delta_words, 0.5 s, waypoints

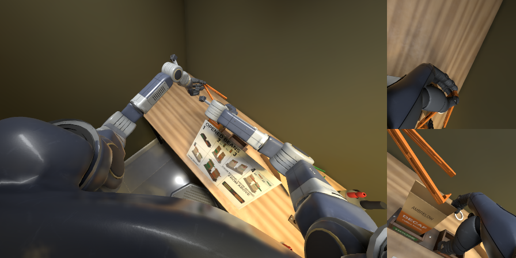R 172 602 410, 7 100 6, 72 -9 69, 70, tips 15 4 124, 24 89 126, 7 89 125, -10 40 66, -21 39 59. L 54 506 570, 89 27 36, 35 -92 -17, 8, tips 15 -38 125, 22 -62 128, 4 -61 128, -10 -40 66, -22 -39 59. Base. Head 17 61. Camera 1621, 0 87 49, 100 0 0

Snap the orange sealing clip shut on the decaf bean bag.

R right 1 close 1t500500500i500500500m500500500r500500499l500500500 L right 29 down 23 near 29 tipnear 6 ccw 3 tipleft 2 close 8t500486495i499505499m500507497r500500500l500500500 B500500500
